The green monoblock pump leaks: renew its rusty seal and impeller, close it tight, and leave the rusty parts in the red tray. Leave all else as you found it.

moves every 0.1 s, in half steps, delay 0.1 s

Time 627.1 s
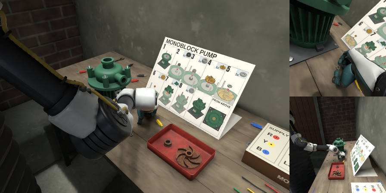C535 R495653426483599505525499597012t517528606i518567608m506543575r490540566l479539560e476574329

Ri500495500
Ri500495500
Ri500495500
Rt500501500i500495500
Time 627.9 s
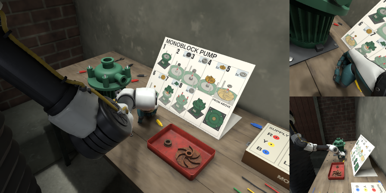C535 R495653426484599505525499597003t518533606i518558608m506543575r490540566l479539560e476574329

Ri501495497m500500497r500500497l501500497
Rt500506498i501494498m500500497r500500497
Rm500500497r500500497l501501497
Ri501493497m500500497r500500497
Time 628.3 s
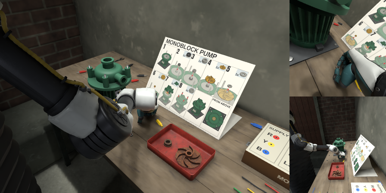C535 R495653426483599505525499597002t518534606i519558608m506543571r490540562l479539557e476574329

Rm500500497r500500497l500500498
R498492500m500500497r500501497l500500498
R498480500
R499460506500496500500t500506497m500500497r500501498l500501498
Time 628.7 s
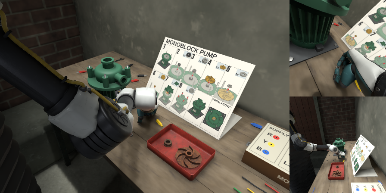C535 R495652426484599505525500597002t518534606i518557608m507544567r490540559l479540554e477573329

R499438512500488500500
R502418523500476500500
R504406532500466500500m500501498r499501499l500501499
R504398540500458500500
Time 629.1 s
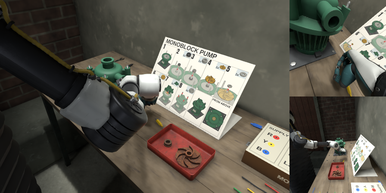C535 R495639429483599503513499599002t518534606i518557608m507544564r490541557l478541552e484567328

R502398542500454502500
R500396543500452502500r500501499l500500499
R495394544500448500500
R486400546498444500500
